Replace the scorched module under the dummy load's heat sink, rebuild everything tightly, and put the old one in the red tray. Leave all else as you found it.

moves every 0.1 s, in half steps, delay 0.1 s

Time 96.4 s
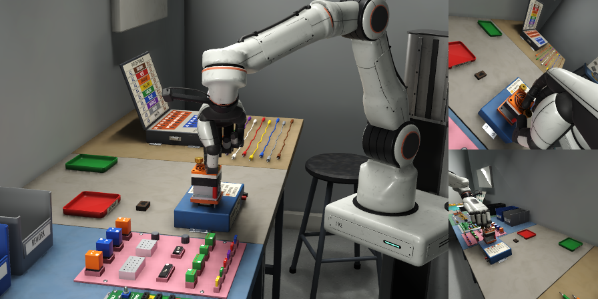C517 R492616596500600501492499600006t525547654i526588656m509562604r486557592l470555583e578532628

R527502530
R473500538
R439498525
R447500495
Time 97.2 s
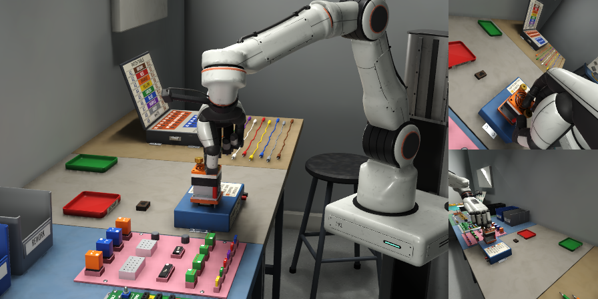C517 R492616596500600501493499600008t525546654i525590658m508561606r486557594l470555585e578532628

R522498532i501494498
R472500536
R439500522t499499501
R447500495i500499500
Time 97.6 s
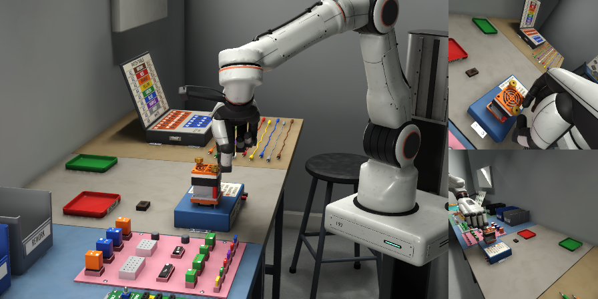C517 R497616600500600500493500600009t523544655i525588657m508561606r486557594l470555585e582530632

R481502474t504506499
R527500468
R563498479t501501500
R557498506
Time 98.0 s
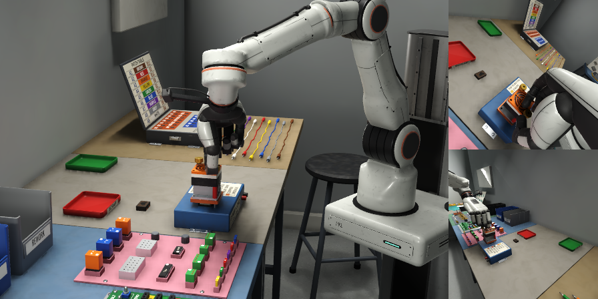C517 R493616596500600501493499600008t525546655i525590658m508561606r486557594l470555585e578532628

R524500530i500494498
R473500538t499500500
R439498525
R447500495
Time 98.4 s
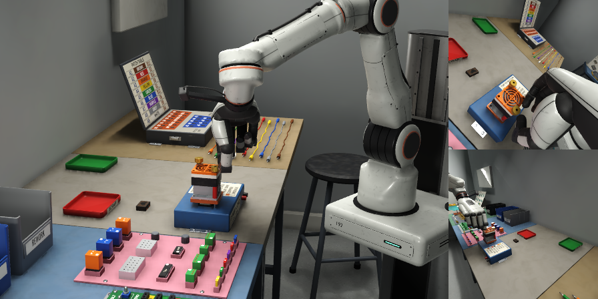C517 R497616600500600500493500600009t523544655i525588657m508561606r486557594l470555585e582530632

R479502472t504506498i500499500
R527502468
R563498479
R557498506i500498499
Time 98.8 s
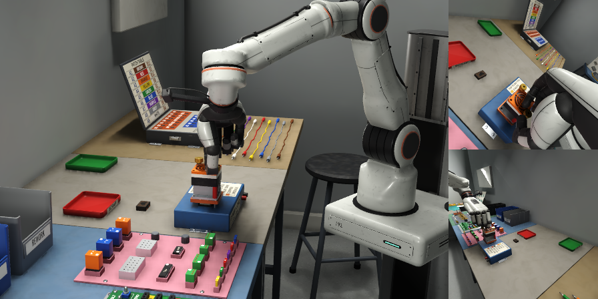C517 R493616596500600501493499600008t524546654i525590657m508561606r486557594l470555585e578532628

R524498530i501494498
R474500536t500499500i500498499
R440500524
R447500495t502501500
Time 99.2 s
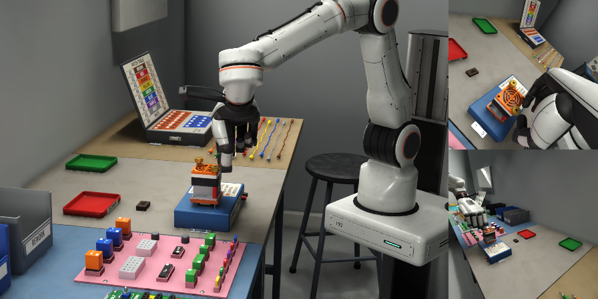C517 R497616600500600500493500600008t523545655i525588657m508561606r486557594l470555585e582530632

R479502472t504506499
R527500468
R563498479t500501500
R557498506
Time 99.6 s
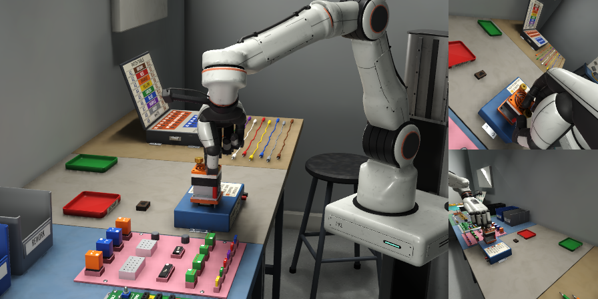C517 R493616596500600501493499600008t525546654i525590657m508561606r486557594l470555585e578532628

R522500532i501494498
R473500538
R439498525i500499500
R447500495
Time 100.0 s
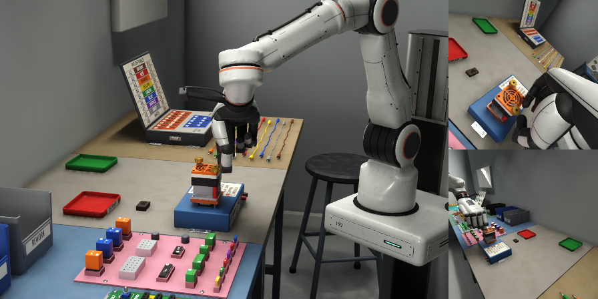C517 R497616600500600500493500600008t523544655i525588656m508561606r486557594l470555585e582530632

R481504471t505506498
R528502466t502504499
R563498479t500501500
R558496508
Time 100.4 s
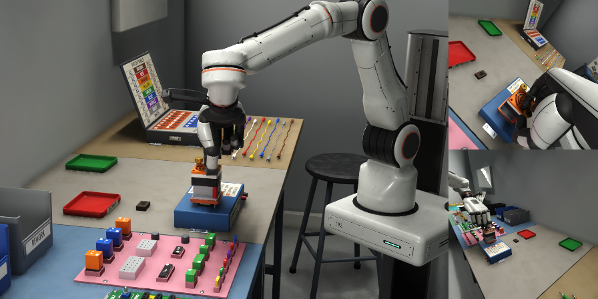C517 R493617596500600501493499600008t525546654i525590657m508561606r486557594l470555585e578532628

R522498532i500494498
R473500538t500499500
R440500524
R447500495
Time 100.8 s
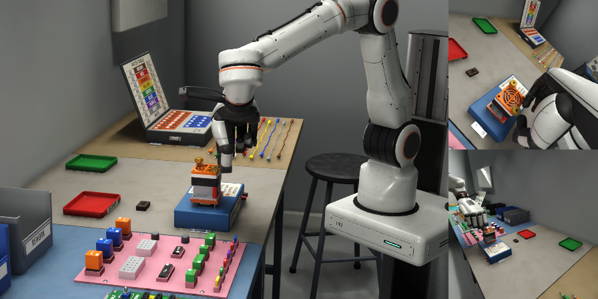C517 R497616600500600500493500600009t523544655i525588657m508561606r486557594l470555585e582530632

R479502472t504506499i500499500
R528500466
R563498479
R543498501
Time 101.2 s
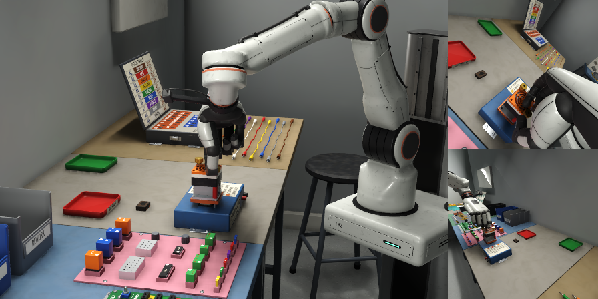C517 R493617596500600501493499600009t525546655i525590658m508561606r486557594l470555585e578532628

R495500517i501494498
R475500521i501496498
hold
Ri500499500
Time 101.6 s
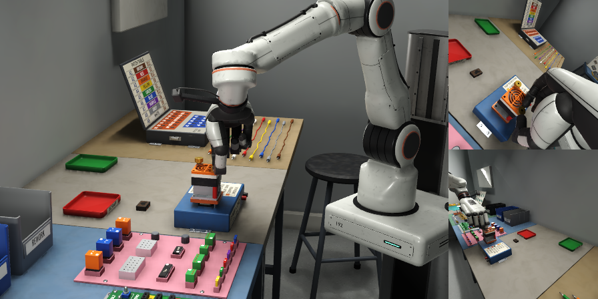C517 R495617598500600500493500600007t525546655i525588657m508561606r486557594l470555585e580531630

R503498503
Ri499501500
R514498508
R527498515
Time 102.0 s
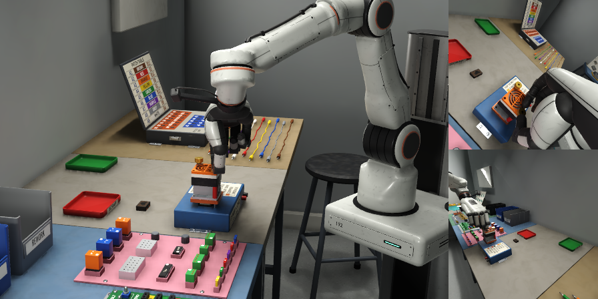C517 R495616598500600500493500600007t525546655i525587657m508561606r486557594l470555585e580531630

R496498516500488500500t499500500
R449500510499474499500
R450500489500468500500
R485502469500466500500t504505499
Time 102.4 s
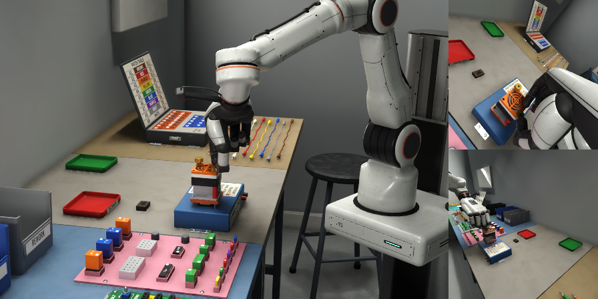C517 R494616600500600500483501599012t521541656i525588656m508562606r486557594l470555585e582530632

R533500476499466501500
R567498502500466503500
R551498528499466501500
R506498538497466500500i501495499
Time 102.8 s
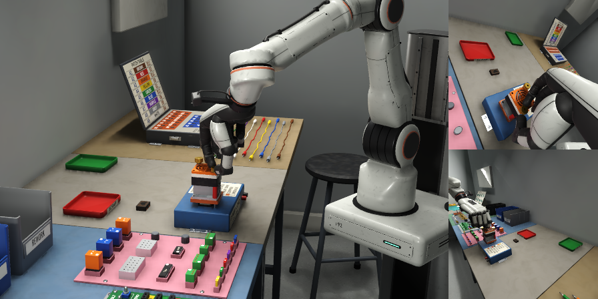C517 R497617597500600500458500591009t525546655i524592657m508562606r486557594l470555585e589527636

R460498520499466499500
R436498487500466500500
R461500466501466501500i500499500
R504502466501466501500
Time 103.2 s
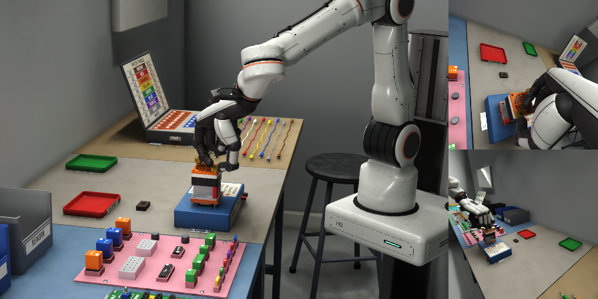C517 R493616599501600499436501577012t521541656i525588657m508561606r486557594l470555585e593525641

R545500495499468501500t501503499
R558496532499466501500i500498500
R528500531497466500500t500504500i500498499
R488504508497468500500i500497498
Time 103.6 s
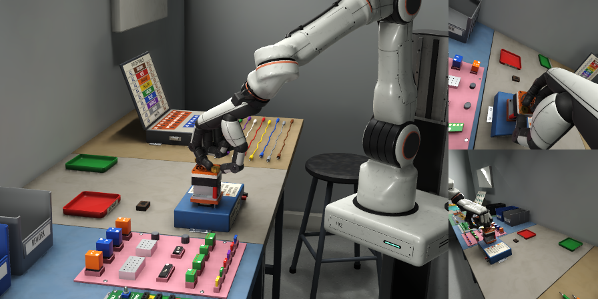C517 R497616598500600501418500557009t525546655i525593659m508562606r486557594l470555585e602524648

R471504493500482500500t500504500
R486502495500500500500i500499499
R497498500500512503500t500498499i500498499
R500498503500522503500t502507496i502490496m500500497r500500498l500500498
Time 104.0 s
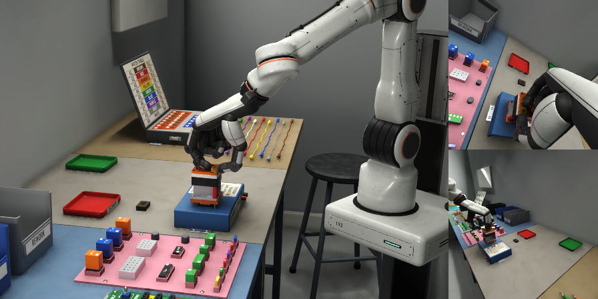C517 R495617598501600500411501546005t524549655i525590657m508561606r486557594l470555585e603524650

R500500500500548500500t503518491i503481491m501499495r500500496l501500496
R500500500501576499500t504527485i505475485r500500496
R501500499501592499500i504478487m500500495r500500496l501501496
R501500499501596499500t505528485i505476486m500500495r500500496l501501496
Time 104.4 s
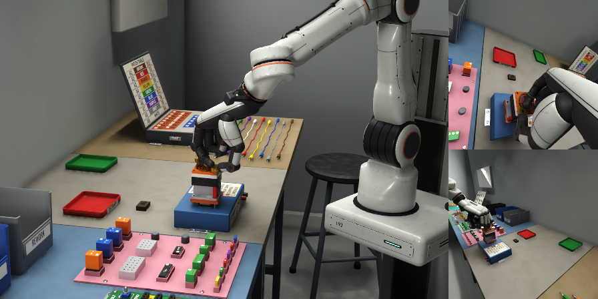C517 R495617598500600499432500573001t523550653i526584655m509561601r486557590l470556581e596525643

R500500500501596499500m500500495r500500496
R500500500501596499500m500500496r500501496l500501497
R500502500501598499500m500500496r499501496l500501497
R500502500501594499500m500500496r499501496l500501497
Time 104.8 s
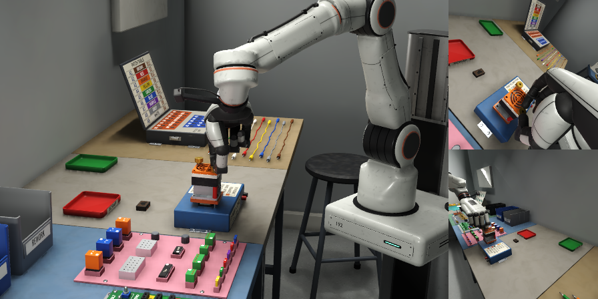C517 R495617598499600500498500600001t521550654i526584655m509561595r487557585l470557577e579531629

R501502501499564499500t508528484m500501497r499501497l500501497
R502502504499526499500
Rm500502498r500502498l500501498
hold
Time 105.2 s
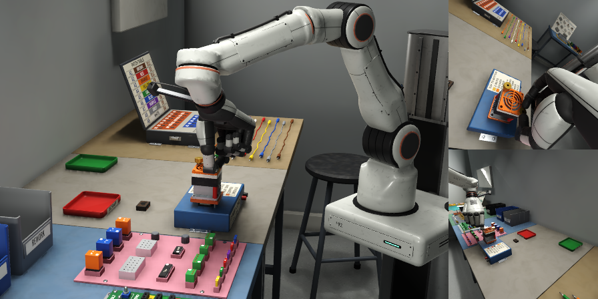C517 R495617597500600500543501590001t521550654i526584655m509562591r486558581l469558573e568537625

Rt507524487i504480488
R502500504t503511496i501491496r499500500
Rt500499500i501500500m500499501r500499501l500500501
R502500504500498500500i500501500
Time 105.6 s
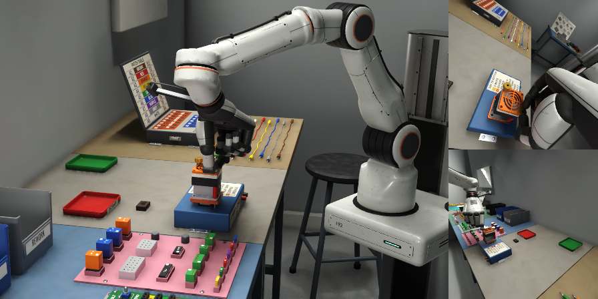C517 R495617597500600500543500590002t521550654i525584655m509563590r486560580l469559572e568537625

R502502504500492500500t500498500i500502500
R502502504500460500500t501498500i500503500
R502500504500424500500t501497500i500504500
R504498504500404500500i500502500
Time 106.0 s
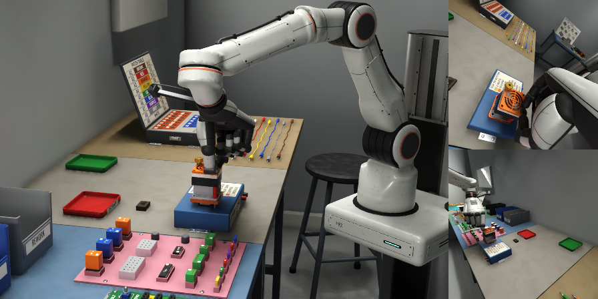C517 R495617598500600500531500595006t521547654i526586656m509562590r486559581l468559573e571536626

R502496504499398501500
R500496503499398501500
R500496503499400501500t503503500i499500501m500499512r500498510l501497509
R500498503499400501500t503506500i500497501m500500515r500498513l502496511
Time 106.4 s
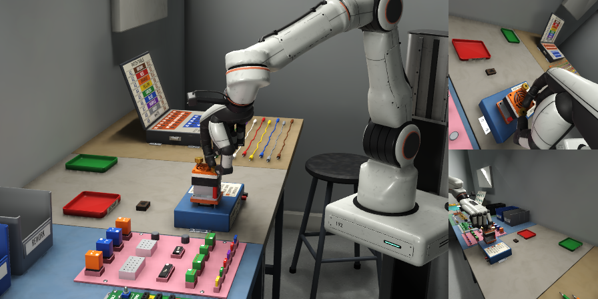C517 R495617598501600500457501590009t522545654i526588656m509562590r486559581l468559573e588527636

R502496504497404503500i500496501
R502496504497438503500t500499500i500495500
R500496503497482503500t500501499i500498499
R500498500497510503500t501513494i502487493m500500497r500501497l500501498
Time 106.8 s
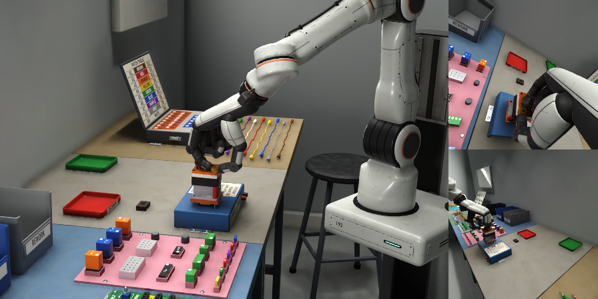C517 R495617599501600501411501546005t525548655i525586657m509562605r486557594l470555584e603524650

R503498500500522503500t503522489i504481488m500499495r500500496l501500496
R501498501501546501500t502517492i503484491r500500496l501501496
R500498500500576500500t503518491i504482490m500500495r500500496l501501496
R501498499500592500500t503521489i504480489m500500495r500500496l501501496
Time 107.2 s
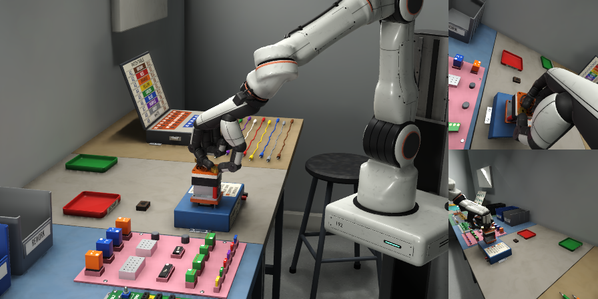C517 R495617599500600500421500562001t524550654i526584655m509561601r486557590l470556581e600524647

R501500499501596499500t505524487i504478487r500501496
R500500497501596499500t507527485i504476485m500500496r500501496l500501497
R499500499501594499500t508527484m500500496r499501496l500501497
R499500499500596497500m500500496r499501496l500501497
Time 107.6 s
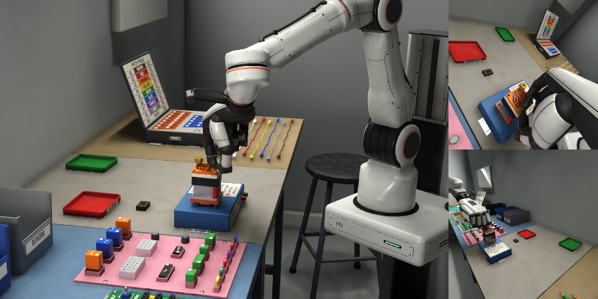C517 R495617598499600499481500598001t521550654i526583656m509561595r486557585l470557576e583529632

R500500500500594497500m500501496l500501497
R499500501500562497500
Rm500502498r500502498l499501499
R500500503
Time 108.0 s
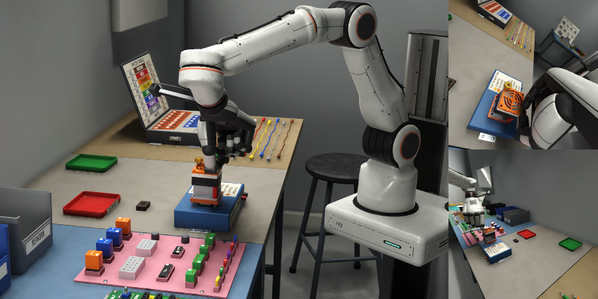C517 R495617597500600500541500591001t521550654i526583656m509562590r486558581l469558573e569537625

R500500503500502500500
Rt509527484r499502499
hold
Rt508524487i504480488
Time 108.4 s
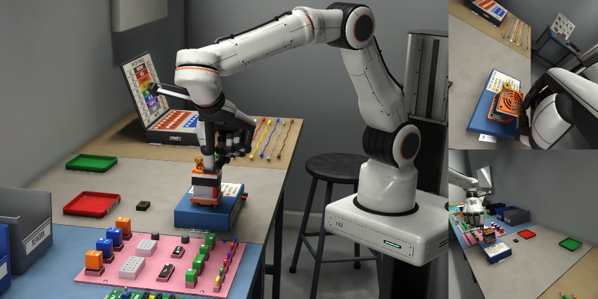C517 R495617597500600500543500590002t521550654i526583656m509564589r486560580l468559572e568537625

Rt503510495i502491496r500499500
R499498504t499500500i499500500
R497500506500496500500t499499500i498501500
R499500504499490499500t500498500i499502500
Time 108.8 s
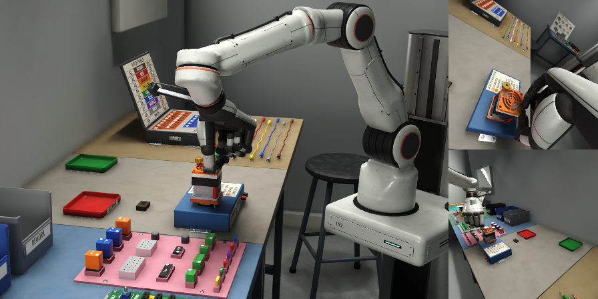C517 R495617597500600500544500590002t521549655i527583656m509564589r485560580l468559572e568537625

R500500503499460499500t501498500i499502500
R502500504500424500500t501496500i499504500
R504498504499404501500i499504500
R502498504499400501500t501497500i500502500
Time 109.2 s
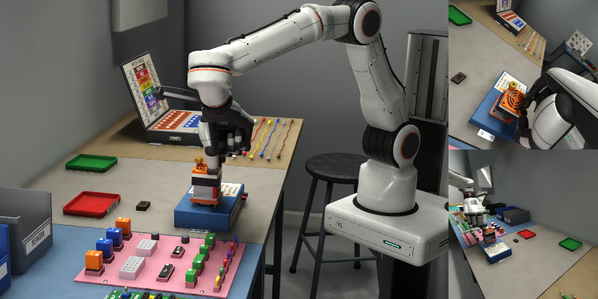C517 R495617598501600500514500599008t521546655i525586656m509564589r485560580l468559572e575534627

R502496504499398501500t501499500m500499505r501498503l500499502
R500496503499400501500t503504500i500499501m499498516r500497514l502496512
R500496503499398501500t503507500i500496501
R500498503497402503500
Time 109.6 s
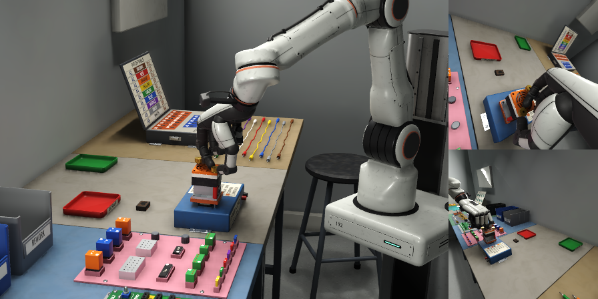C517 R495617598501600500441501581009t522544655i525588656m509562596r486557585l469557576e592526640

R503496503497438503500t501499500i501495500
R503498503497482503500i501494500
R500498500499508501500t501507496i502491495m500500499r500500499l500501499
R501498501499522501500t502519491i503482489m500500496r500500496l501501497
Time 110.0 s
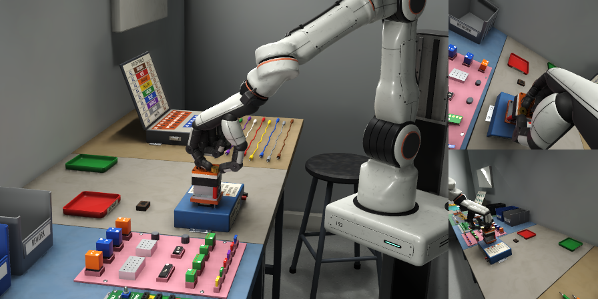C517 R495617599501600500411501546005t524546655i526585658m509561605r486557593l470555584e603524650

R503500500499548501500t503528485i505474482m500500495l501501496
R504498498501578501500t504527486m500500495r500500496l501501496
R503498497503592500500t505528485i506474483m500500496r500500496l501501496
R501498499501594499500i505473483m500500496r500501496
